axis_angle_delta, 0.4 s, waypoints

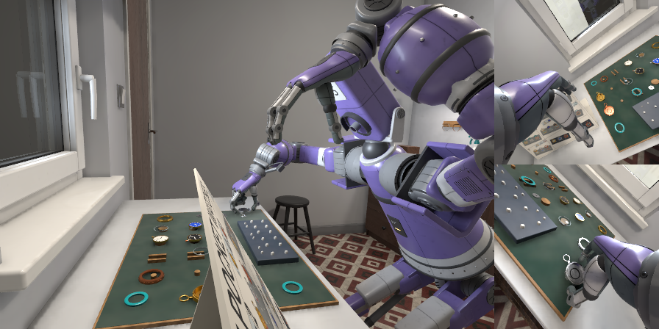R 467 -243 796, 0 0 -100, 94 34 0, 38, tips 15 10 115, 15 83 115, 6 43 75, -10 40 66. L 474 266 1090, 0 0 -100, -100 0 0, 96, tips 15 12 123, 21 -106 124, 4 -106 125, -13 -107 122. Base. Camera 675 716 1114, -21 -96 -15, -98 21 3

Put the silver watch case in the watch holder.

right position: 0.0 0.0 -0.2; rotation: 0.34 -0.93 0.14 0.1; gripper: 3.2; thumb: 0.0 0.5 -0.8; index: 0.1 -0.5 -0.8; middle: 0.0 0.1 0.0; ring: 0.0 0.0 0.1
left position: 0.0 0.0 0.0
base: 0.0 0.0 0.0
